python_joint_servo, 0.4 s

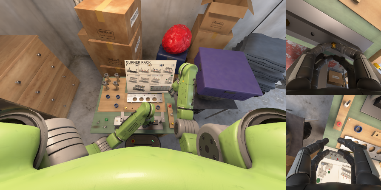R joints 7 -22 68 68 118 151 0, 455 -247 154, 0 0 -100, -35 94 0, 22, tips 19 -19 146, 18 19 147, -18 19 147, -18 -19 146. L joints -50 -25 33 99 133 139 -66, 247 -36 54, -9 -4 -99, 43 -90 0, 9, tips 19 12 147, 18 -12 146, -18 -6 144, -18 6 144. Torso joints 783. Base. Head 0 62. Camera 97 -2 805, 47 0 -88, 0 -100 0
right.servo_j([0.130, -0.382, 1.187, 1.179, 2.051, 2.631, -0.002])
right.gripper.move(0.022)
right.move_thumb(0.019, -0.019, 0.146)
right.move_index(0.018, 0.019, 0.147)
right.move_middle(-0.018, 0.019, 0.147)
right.move_ring(-0.018, -0.019, 0.146)
left.servo_j([-0.867, -0.439, 0.578, 1.727, 2.320, 2.418, -1.150])
left.gripper.move(0.009)
left.move_thumb(0.019, 0.012, 0.147)
left.move_index(0.018, -0.012, 0.146)
left.move_middle(-0.018, -0.006, 0.144)
left.move_ring(-0.018, 0.006, 0.144)
torso.move(0.783)
base.move(0.000, 0.000, 0.000)
head.move(-0.002, 1.083)

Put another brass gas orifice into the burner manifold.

right.move_thumb(0.019, -0.018, 0.146)
right.move_middle(-0.018, 0.020, 0.146)
left.servo_j([-0.882, -0.538, 0.792, 1.562, 2.229, 2.458, -2.125])
left.gripper.move(0.000)
left.move_thumb(0.019, 0.001, 0.142)
left.move_index(0.018, 0.002, 0.140)
left.move_middle(-0.018, 0.003, 0.140)
left.move_ring(-0.018, -0.003, 0.140)
